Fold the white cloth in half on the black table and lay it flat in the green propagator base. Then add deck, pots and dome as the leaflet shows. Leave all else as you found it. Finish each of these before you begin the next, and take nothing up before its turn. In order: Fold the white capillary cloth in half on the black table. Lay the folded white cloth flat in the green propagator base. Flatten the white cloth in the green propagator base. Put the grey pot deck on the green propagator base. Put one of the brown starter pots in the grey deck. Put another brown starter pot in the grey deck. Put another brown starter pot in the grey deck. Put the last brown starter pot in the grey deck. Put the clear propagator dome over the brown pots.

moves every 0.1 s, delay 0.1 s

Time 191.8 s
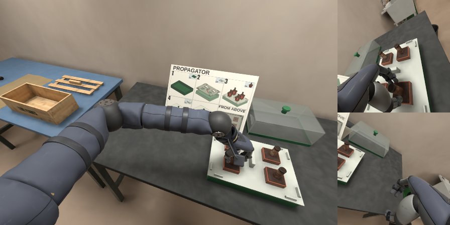C543 R632592250500600500558500581040t515519624i524574625m506574625r490540566l479539560e594528155 L557621316501600500401501485036t515479624i524428625m506428625r490458559l478459553e452571323 E511543

Rt500499500i500501500m500501500 Lr500500502l501502503
R500500506 L499492500r500500502l501501503
R501501515m500501500 L499480500500499500500r500500502e499486503
R502502528t500498500i500502500m500502500 L493467501500495500500r500501503e494479505
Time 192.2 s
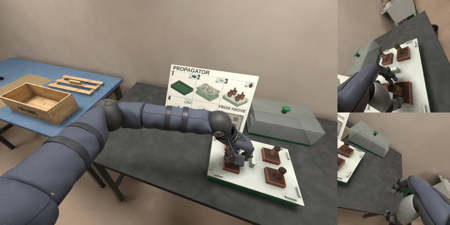C543 R632591251500600500558500581041t515519624i524575625m506575625r490540566l479539560e595528156 L557620316501600500401501485040t515480624i524426625m506426625r490459563l479461557e452570323 E511543

R502503540501500499500t500499500i500501500m500501500 L483459502500490500500r500500502e485475506
R502503548t500496500i500504500m500503500 L474458504500486500500r500500501l500500501e479477505
R502502550t500499500i500501500m500501500 L467460506500484501500e473476504
R501503550t500496500i500504500m500504500 L460468509500484501500
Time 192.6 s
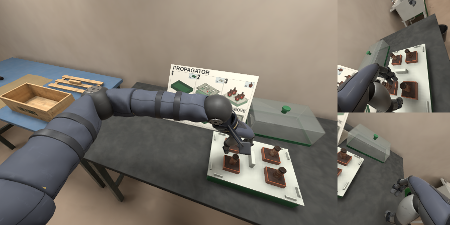C543 R633593268500600501558499581045t515517624i524577625m506577625r490540566l479539560e610530168 L550603317502600500404502472040t515480624i524426625m506426625r490460566l479461559e446560325 E511543

R502503549501499499500t500499500i500501500m500501500 L455478512500484501500
R502503549t500497500i500503500m500503500 L452487514499485501500
R502503549501500499500 L450493515499487501500
R502503549 L449497516500488500500
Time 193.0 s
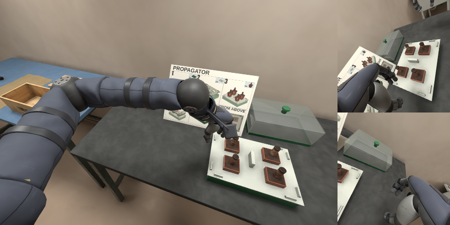C543 R634594290501600501558499582050t515514624i524580625m506580625r490540566l479539560e626538189 L531592322501600501414501449040t515480624i524426625m506426625r490459566l479461560e430554325 E511543

R502503549501500499500 L449500516500489500500e452497487
R502503549e511529549 L449501516499489501500
R502503549501500499500e508524549 L449500515499489501500
R502503549 L449500515500489501500
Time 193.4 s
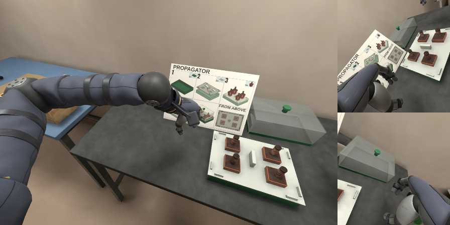C543 R636595312501600502558498582053t514513624i524581625m506581625r490540566l479539560e633551210 L508591329501600501424501435040t515480624i524426625m506426625r490459566l479461560e409552319 E511543

R502504549501499498500 L449501515500489501500
R502503549502499498500 L450500516499489501500
R502503549 L450500516499489500500
R503503549 L450500515500489500500
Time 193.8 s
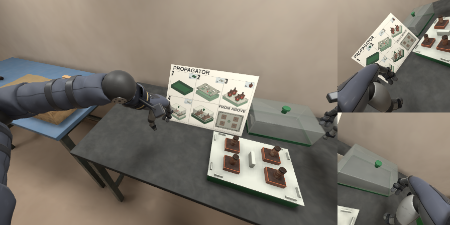C543 R637597334502600503557496582053t514513624i524581625m506581625r490540566l479539560e633561232 L486591336500600500437500423040t515480624i524426625m506426625r490459566l479461560e390553308 E511543

R503503549e486506546 L450500514500489501500
R503503549502500499500 L449500510500490501500
R503503549502500498500 L448500504500491500500
R503504549 L450500493500493500500
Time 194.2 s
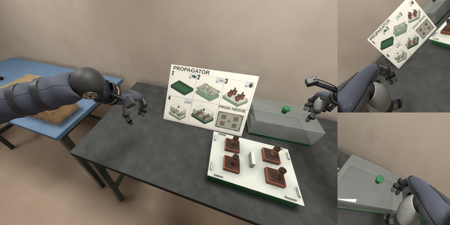C543 R638599356502600504557496582053t514513624i524581625m506581625r490540566l479539560e627565254 L463591341500600500450500413040t515480624i524426625m506426625r490459566l479461560e375553292 E511543

R503505548 L453499482500496501500
R503510538 L462499478
R503515522502500499500 L474500481
R503512509 L486500488
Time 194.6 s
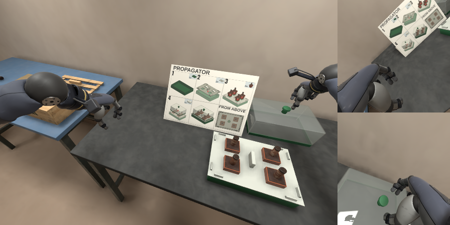C543 R639603377503600504557495582053t514513624i524581625m506581625r490540566l479539560e613566276 L442591334500600501456500410040t515480624i524426625m506426625r490459566l479461560e363551268 E511543

R504506502 L496500495
L500500499
hold
hold
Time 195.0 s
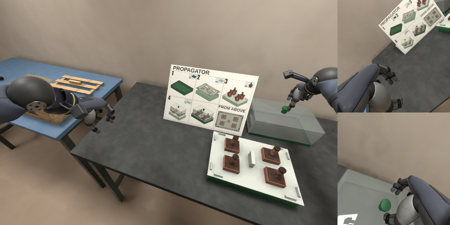C543 R639605379503600505557494582053t514513624i524581625m506581625r490540566l479539560e612566276 L439591332500600500456500410040t515480624i524426625m506426625r490459566l479461560e361551265 E511543

R500504500
R500512500t501502500i500499500m500499500
R500518500t501504500
R500519500t501511499i499495500m500495499r500500499l500500498
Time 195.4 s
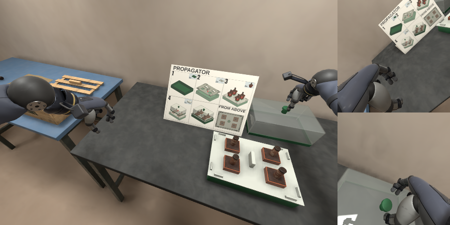C543 R639608379504600506557493582053t515513624i524581625m506581625r490540566l479539560e612567276 L439591332500600500456500410040t515480624i524426625m506426625r490459566l479461560e362551266 E511543

R500517500t500505500i500495500m500495500r500500501l500499500
R500515499t500503500m500495500l500499500
R500510499t500502501i500496501m500496501r500500501l500500501
R500504500i500496500m500496500
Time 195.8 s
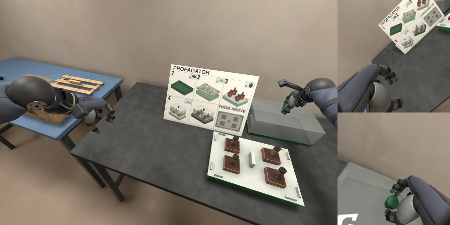C543 R639615379504600506557493582041t515520624i524576625m506576625r490540566l479538559e611571276 L439591332500600500456500410040t515480624i524426625m506426625r490459566l479461560e362551265 E511543

Rt500503500i500496500m500495500
Rt499504500i500495500m500495500
Rt499505500i500496500m500495500
Rt500504500i500495500m500495500
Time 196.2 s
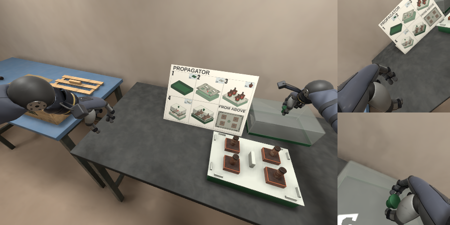C543 R639617379504600506557493582031t515524625i524570625m506569625r490540566l478539560e611571276 L439591332500600500456500410040t515480624i524426625m506426625r490459566l479461560e362551265 E511543

Rt500505500i500495500m500495500
Rt500505500i500495500m500495500
Rt500500499i500495500m500495500
Rt500499500i500495500m500495500
